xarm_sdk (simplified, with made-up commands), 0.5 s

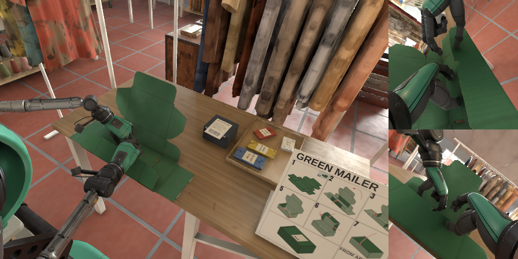R 436 -87 69, 63 15 -76, 74 18 65, 34, tips 17 25 124, 24 74 125, 7 74 126, -10 40 66, -21 39 59. L 490 0 18, 19 0 -98, -12 99 -3, 55, tips 13 -12 124, 22 -84 125, 6 -82 125, -10 -41 63, -22 -39 56. Base. Camera 26 -529 714, 68 32 -66, 49 -87 7
right.set_servo_cartesian([435.6, -87.4, 68.6, 139.4, 0.2, 103.5])
right.set_gripper_position(303)
right.move_thumb(16.9, 25.1, 123.8)
right.move_index(23.6, 74.3, 125.2)
right.move_middle(6.7, 74.3, 125.7)
right.move_ring(-10.3, 40.2, 65.7)
right.move_little(-21.2, 39.1, 59.2)
left.set_servo_cartesian([489.7, -0.4, 17.7, -178.4, 10.7, -172.8])
left.set_gripper_position(491)
left.move_thumb(13.2, -12.3, 123.7)
left.move_index(22.5, -83.9, 125.0)
left.move_middle(6.1, -81.6, 124.7)
left.move_ring(-9.5, -40.7, 62.6)
left.move_little(-21.6, -39.5, 56.4)
base.move(0.0, 0.0, 0.0)

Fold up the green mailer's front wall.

right.set_servo_cartesian([439.5, -87.5, 64.9, 139.3, 0.3, 103.5])
right.set_gripper_position(400)
right.move_thumb(11.8, 14.1, 124.8)
right.move_index(23.3, 74.3, 125.2)
right.move_ring(-10.3, 40.3, 65.7)
right.move_little(-20.8, 39.0, 59.2)
left.set_servo_cartesian([488.1, 3.2, 3.4, -178.7, 10.1, -173.0])
left.set_gripper_position(498)
left.move_thumb(15.2, -11.3, 124.6)
left.move_index(23.5, -82.9, 125.1)
left.move_middle(6.1, -82.0, 124.8)
left.move_ring(-9.5, -40.7, 64.8)
left.move_little(-20.6, -39.7, 58.2)
base.move(0.0, 0.1, 0.0)
